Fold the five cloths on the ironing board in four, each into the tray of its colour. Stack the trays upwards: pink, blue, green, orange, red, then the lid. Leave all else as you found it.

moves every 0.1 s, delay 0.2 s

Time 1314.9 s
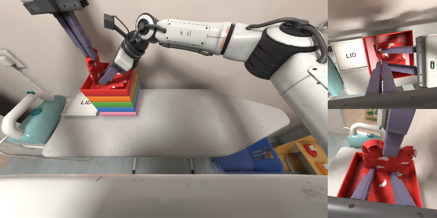C555 R441580339423564500500500600044e559534304 L442559340505600499600495501004e396514283 E500555

L504500500500500503500
L505501501500500503500
L505501501500500503500
L505500500500500503500
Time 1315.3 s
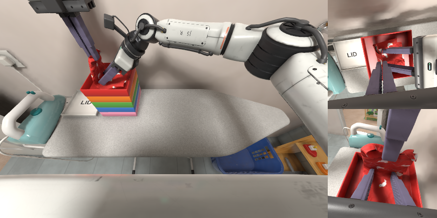C555 R441580339423564500500500600044e559534304 L444559340501600500600499501004e398513284 E500555

L505500500500500503500
L505500500500500503500
L505500500500500502500
L505501500500500502500
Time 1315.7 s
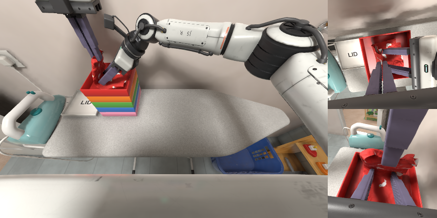C555 R441580339423564500500500600044e559534304 L446559340497600500600503501004e401512286 E500555

L505502500500500502500e505495501
L505502500500500502500e505494501
L505501500500500502500e505495501
L504502500500500502500e506496502
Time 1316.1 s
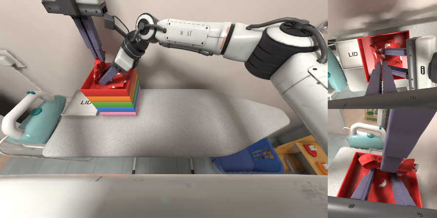C555 R441580339423564500500500600044e559534304 L448560340494600500600506501004e403511286 E500555

L504502501500500502500e506497502
L505502501500500502500e506497502
L505502500500500502500e506496502
L505502500500500502500e505496501
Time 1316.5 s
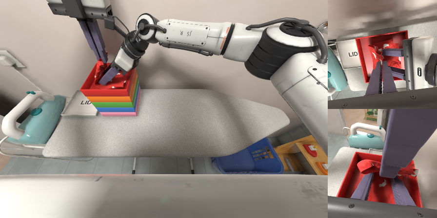C555 R441580339423564500500500600044e559534304 L450561340491600500600509501004e405509287 E500555

L503501500500500502500e504498501
Le502498500
hold
hold
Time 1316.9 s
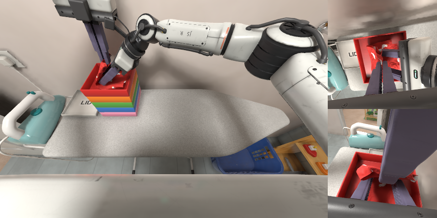C555 R441580339423564500500500600044e559534304 L451562340488599500599512501004e407508288 E500555

L501500500
R501501499
R504497499 L502501500
R507494499 L502502500500500501500
R508493500 L501504500
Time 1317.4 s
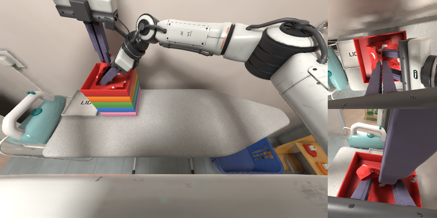C555 R442580339423564500500500600044e560534304 L452562340488599500599512501004e407508288 E500555

R510494500 L501504500500500501500
R511495500 L501504500500500501500
R512496500 L501506500
R512497500 L501506500500500501500
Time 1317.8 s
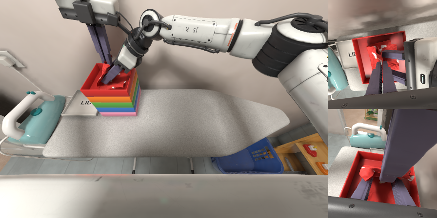C555 R446577339423564500500500600044e565532304 L452564340486599500599514500004e408509288 E500555

R513497500 L501506501500500501500
R514497500 L502506500
R514497500 L502507500500500501500
R514497500 L501508500500500502500
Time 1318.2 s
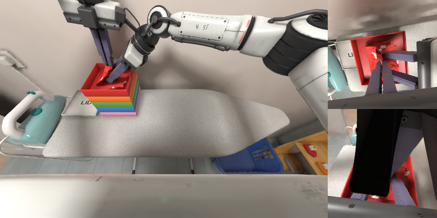C555 R452576339423564500500500600044e570532304 L453567340485599500599515500004e409510289 E500555

R514497500 L502509500500500502500
R514497500 L503509500500500502500
R514496500 L502509500
R513496500 L502509500500500502500
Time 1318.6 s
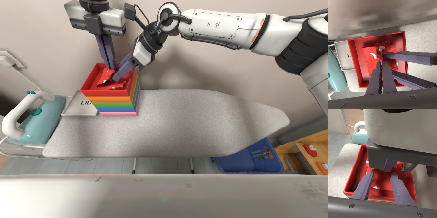C555 R458575339423564500500500600044e576531303 L454570340483599500599517500004e410511290 E500555

R513496500 L501508500
R513496499 L501507500
R513495500 L500506500
R512495500 L499505499
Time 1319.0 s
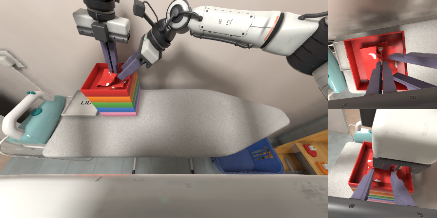C555 R463573339423564500500500600044e581530302 L454574340481598500598519500004e410512291 E500555

R512495500 L499505499
R511494500 L500505500
R511494500 L500504500
R510495500 L500503500
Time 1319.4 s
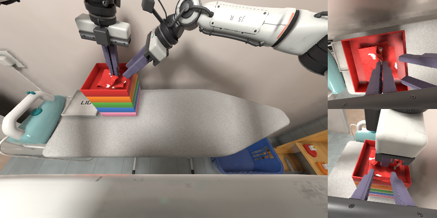C555 R469570339423564500500500600044e586529301 L454576340481598500598519500004e410513291 E500555

R510495500 L500503500
R508494500
R506495500 L500502500
R503498500
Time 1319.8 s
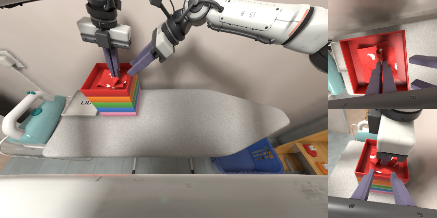C555 R474568339423564500500500600044e589529299 L454577340481598500598519500004e410514291 E500555

hold
R500500500
hold
L501500500500500500510
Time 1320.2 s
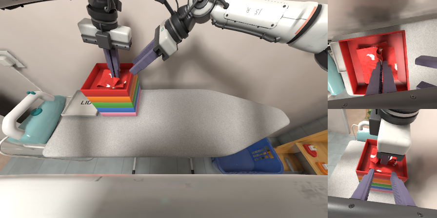C555 R474567339423564500500500600044e589528299 L454578340481598500598519500004e410514292 E500555

L503500499501500500506
L505500499501500501517
L506499500
L506499500500500500524
L506499500
